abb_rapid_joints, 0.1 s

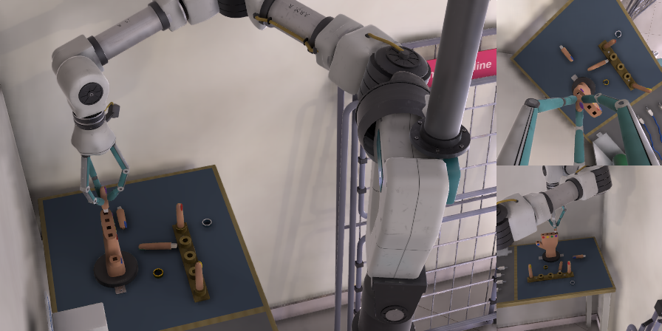R joints 100 44 -113 82 -80 75 84, 583 -227 203, 0 0 -100, -65 76 1, 9, tips 0 -11 199, 10 5 200, -9 5 199. Torso joints 453. Base. Camera 202 904 1357, 5 -73 -68, -100 -7 0
MoveAbsJ [100.1,44.2,-112.9,81.6,-80.3,75.4,84.1], vmax, fine, tool0;
g_MoveTo 9.0;
Set_thumb [0.0,-11.0,198.8];
Set_index [9.7,5.4,199.7];
Set_middle [-9.1,5.4,199.5];
Set_torso [453.1];
Set_base [0.0,0.0,0.0];

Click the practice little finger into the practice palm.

MoveAbsJ [99.8,44.1,-112.6,81.6,-81.2,75.3,84.8], vmax, fine, tool0;
g_MoveTo 0.0;
Set_thumb [0.0,-1.3,195.5];
Set_index [-4.6,-2.3,194.0];
Set_middle [5.0,-2.4,193.8];
Set_torso [453.9];
Set_base [0.1,0.0,0.0];
